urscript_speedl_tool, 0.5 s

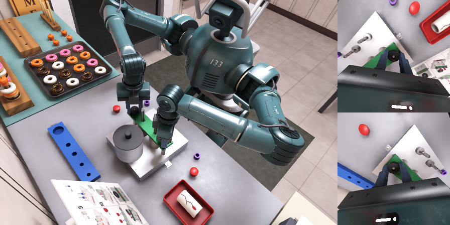R -77 639 543, 0 100 0, 99 0 14, 31. L 41 639 413, 0 100 0, -17 0 -98, 30. Base. Camera 771, 6 76 64, 100 -8 0

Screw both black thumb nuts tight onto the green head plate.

speedl(in_tool([-0.001, 0.001, 0.002, 0.00, 0.01, 2.01]), a=5) # right
rq_move(207) # right
speedl(in_tool([-0.001, 0.000, 0.002, 0.00, 0.00, 2.01]), a=5) # left
rq_move(207) # left
set_base([0.000, 0.000, 0.000])
